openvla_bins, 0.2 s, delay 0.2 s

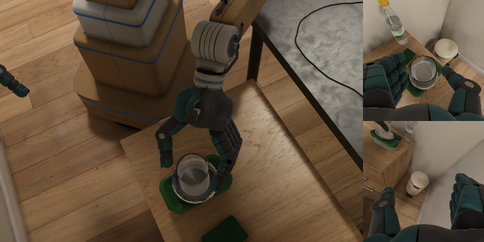R -452 -38 846, 45 88 13, -67 43 -60, 156, tips 0 -96 181, 43 93 184, 14 93 184, -14 93 184, -43 93 184. L 28 94 814, -14 92 36, -95 -22 21, 94, tips 0 62 180, 43 -58 183, 14 -58 183, -14 -58 183, -43 -58 183. Camera 934, -9 -44 -89

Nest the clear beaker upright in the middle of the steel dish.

128 128 128 128 128 128 255 128 128 128 128 128 128 128 128 128 128 128 128 128 128 128 127 112 112 127 124 122 155 128 128 128 128 128 128 128 128 128 128 128 128 128 128 128
